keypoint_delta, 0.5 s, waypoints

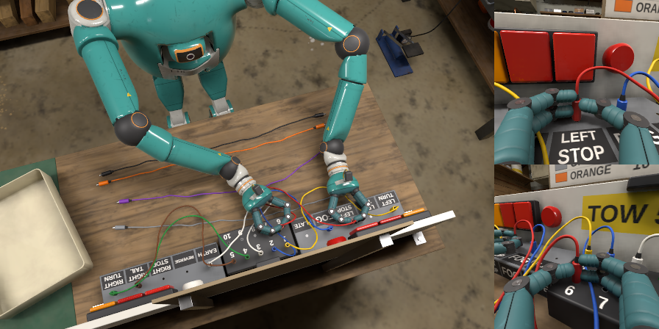R 114 1049 203, 64 -1 -77, -76 -9 -64, 5, tips 0 -11 128, 12 10 131, -12 11 131. L 308 1041 216, 18 -3 -98, -98 4 -18, 4, tips 0 11 129, 12 -8 130, -12 -11 131. Base. Camera 1110, 1 94 35, 100 -1 0

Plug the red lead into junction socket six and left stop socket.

R501507500496502497503503503t500518487i500483489m500483489 L500509501503505500495506498t500482486i500516490m500518489 B500500500
